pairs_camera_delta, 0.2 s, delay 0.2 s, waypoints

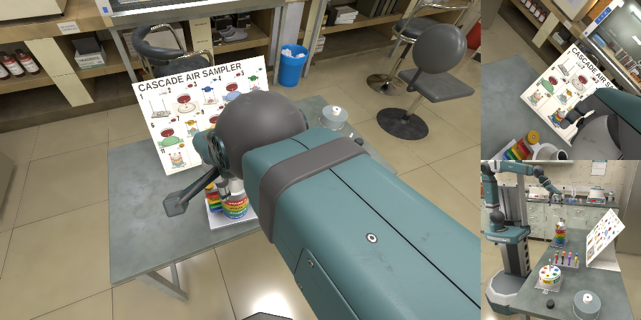R -47 32 404, 0 61 79, -44 -71 55, 47, tips 15 4 124, 15 89 125, 7 43 74. Base. Head 70 52. Camera 1422, 0 -62 -79

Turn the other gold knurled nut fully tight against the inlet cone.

position x=+4 y=+1 z=-11 rotation rx=-0.4 ry=+0.2 rz=+0.0 grip=-1 thumb thumb_x=+0 thumb_y=+0 thumb_z=+0 index index_x=+0 index_y=+0 index_z=+0 middle middle_x=+0 middle_y=+1 middle_z=+0 | base forward=+0 left=+0 turn_left=+0.0
